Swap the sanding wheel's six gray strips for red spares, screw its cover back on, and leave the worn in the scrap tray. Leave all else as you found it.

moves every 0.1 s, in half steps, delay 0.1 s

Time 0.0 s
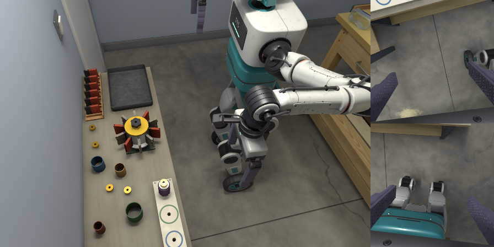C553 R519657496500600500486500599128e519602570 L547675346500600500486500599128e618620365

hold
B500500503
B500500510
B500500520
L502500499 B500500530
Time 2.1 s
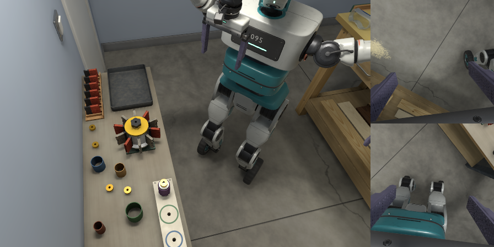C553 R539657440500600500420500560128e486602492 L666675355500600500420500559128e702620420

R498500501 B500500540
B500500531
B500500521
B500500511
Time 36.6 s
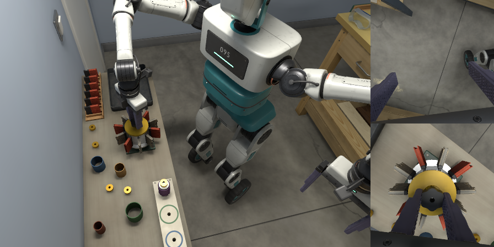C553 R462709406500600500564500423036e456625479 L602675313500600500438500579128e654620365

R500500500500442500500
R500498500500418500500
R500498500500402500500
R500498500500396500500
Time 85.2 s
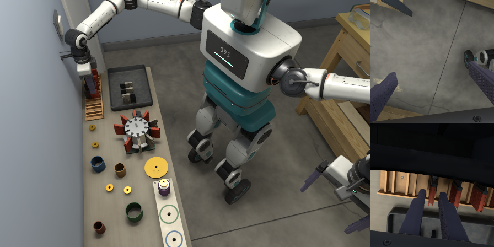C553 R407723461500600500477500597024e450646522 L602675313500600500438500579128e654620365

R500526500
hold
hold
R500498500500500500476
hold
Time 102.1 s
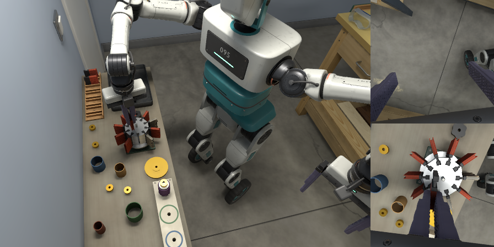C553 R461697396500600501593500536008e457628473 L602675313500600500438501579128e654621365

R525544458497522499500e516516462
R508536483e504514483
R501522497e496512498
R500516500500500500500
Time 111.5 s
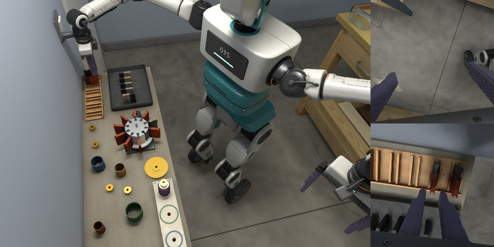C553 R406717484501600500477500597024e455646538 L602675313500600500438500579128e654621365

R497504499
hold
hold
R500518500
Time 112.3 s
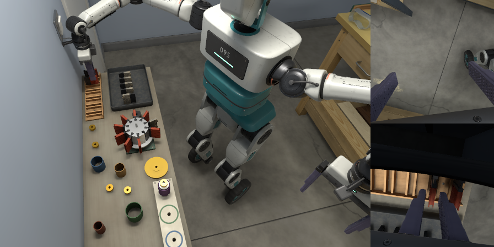C553 R402725483500600500477500597024e454648536 L602675313500600500438500579128e654621365

hold
hold
R501500502500502500476
hold
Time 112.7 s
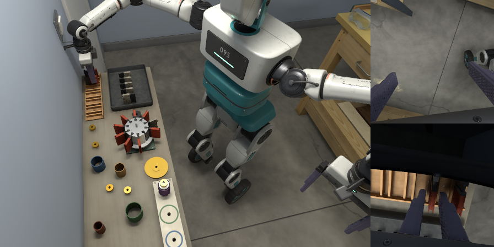C553 R402728483500600500477500597024e454649536 L602675313500600500438500579128e654621365

R500500500
hold
hold
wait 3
R500490500
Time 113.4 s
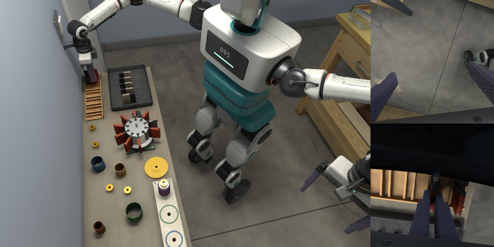C553 R402728483500600500478500597008e454649536 L602675313500600500438500579128e654621365

R500480500
R500466500
R502450499
R513422501
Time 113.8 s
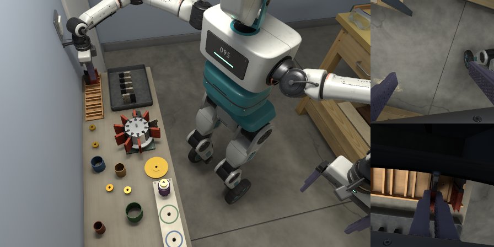C553 R402724483500600500478500597008e455648537 L602675313500600500438500579128e654621365

R526400500e513468518
R541398486500506500500
R552412467502512499500
R561444440501518497500
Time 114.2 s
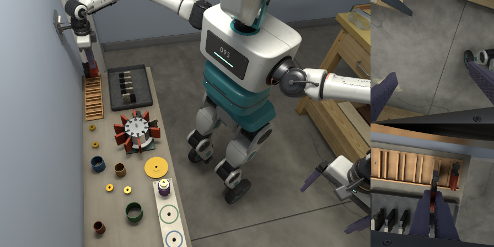C553 R408704482499600499479500598008e457642540 L602675313500600500438501579128e654621365

R566472418501524497500
R570490408501528497500
R569498404499528498500
R569502404497528499500e484478444
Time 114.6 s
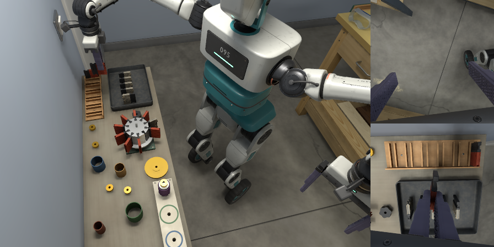C553 R422696466500600501496499600008e454638533 L602675313500600500438501579128e654621365

R568502405498528501500e486474440
R568500405500528500500e486478429
R568500405499528498500e488480422
R568500405497530499500
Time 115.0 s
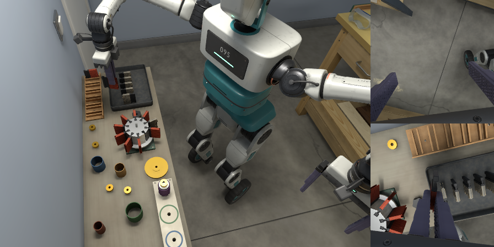C553 R438696445499600501517499598008e451633518 L602675313500600500438501579128e654621365

R568500405497530499500
R569500407499528498500
R568500405500528500500
R568500405498528501500e518480406
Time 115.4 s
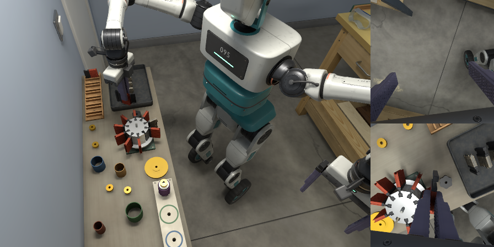C553 R453696425500600501539499592008e451630499 L602675313500600500438501579128e654621365

R568500405497528499500e524484407
R566506406497528499500e530490405
R563516413498526501500
R546532435498518501500
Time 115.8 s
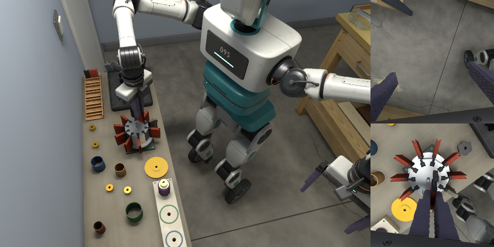C553 R468697404500600501558499582008e456626477 L602675313500600500438501579128e654621365

R528542461497512499500
R511536484
R502524496
R498516501500500500500
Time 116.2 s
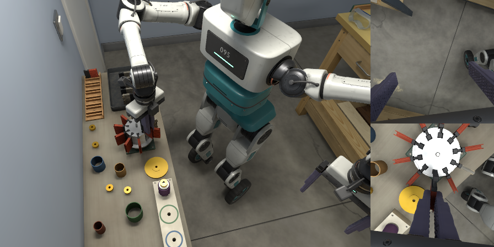C553 R476704394500600500566500575008e460629467 L602675313500600500438501579128e654621365

R498514501
hold
R500502500
hold
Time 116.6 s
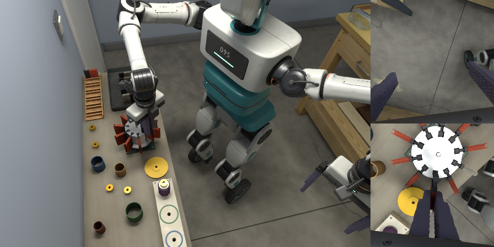C553 R476707394500600500566500575008e460631467 L602675313500600500438500579128e654621365

hold
R500520500
R500540500
R500554500
R498556501
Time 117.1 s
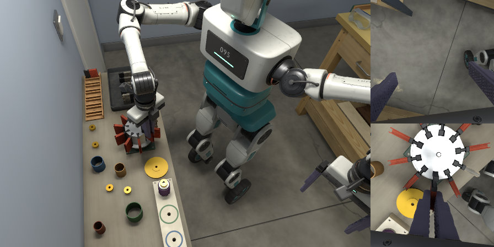C553 R476711394500600500566500575008e459633466 L602675313500600500438500579128e654621365

R500544500
R500526500
R500512500
hold
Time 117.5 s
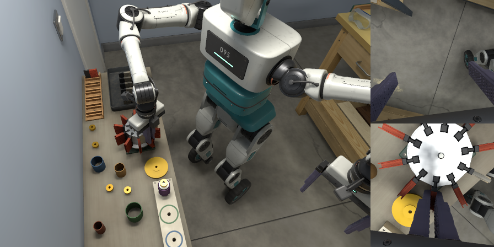C553 R476721394500600500566500575008e458638465 L602675313500600500438500579128e654621365

R500502500
hold
R500502500500500500516
hold
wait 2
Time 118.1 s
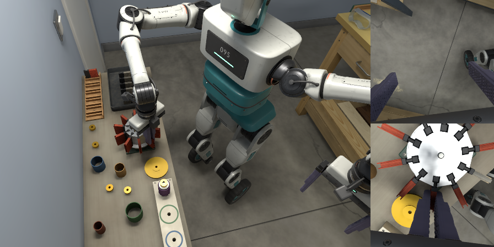C553 R476721394500600500566500575008e458638465 L602675313500600500438500579128e654621365

R500498500
R500488500
R500476500
R500460500
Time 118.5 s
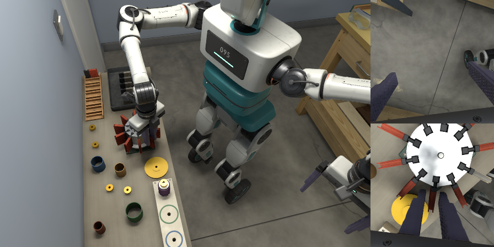C553 R476720394500600500566500575024e458637465 L602675313500600500438500579128e654621365

R500448504500494500500
R501454521500464500500
R504470540500434500500
R503484550500418500500e483490544
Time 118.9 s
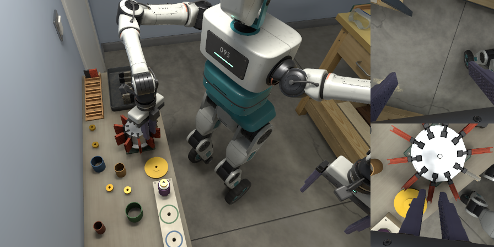C553 R476711396500600500556500583024e458633468 L602675313500600500438500579128e654621365

R503494550500414500500
R504502552502414499500
R504506552502414499500
R504514547502418499500
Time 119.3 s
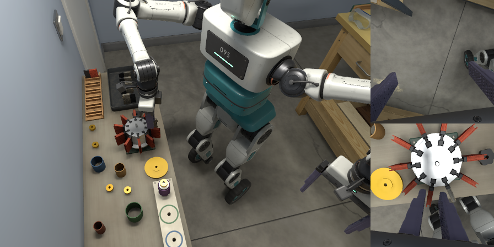C553 R477709407500600499496501600024e454633478 L602675313500600500438500579128e654621365

R504524540503430501500
R503534524501458502500
R501542509500486500500
R500540500e498514497
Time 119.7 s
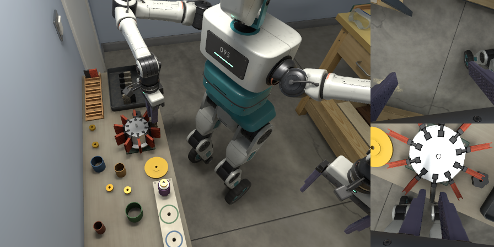C553 R477714415500600500449500586024e451637485 L602675313500600500438500579128e654621365

R499534498502502499476e500508493
R500518500500500500500
hold
hold
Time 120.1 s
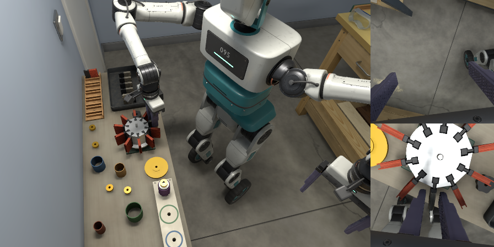C553 R477721415500600500448500585024e450640484 L602675313500600500438500579128e654621365

hold
hold
hold
hold
R499486498
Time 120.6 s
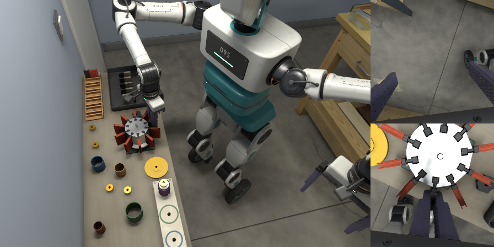C553 R477721415500600500448500585008e450640484 L602675313500600500438500579128e654621365

R499470498
R500450500
R500436500
R500428500
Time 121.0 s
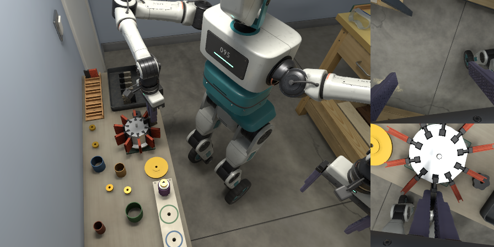C553 R477713415500600500448500585008e451637485 L602675313500600500438500579128e654621365

R496430509
R481446545500506500500
R463466583500510500500
R453484605502512499500e494498610
